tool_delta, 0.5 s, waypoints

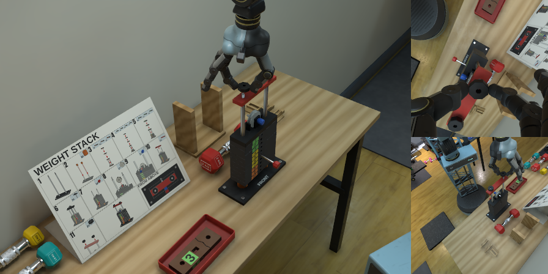R 67 790 1112, -4 100 1, -97 -4 26, 29, tips 0 -29 175, 30 95 177, 0 24 177, -30 95 176. Camera 1186, -3 66 75, 100 4 0

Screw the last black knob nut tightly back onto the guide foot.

R500501511500500500486t500507498i500500500m500491497r500500500
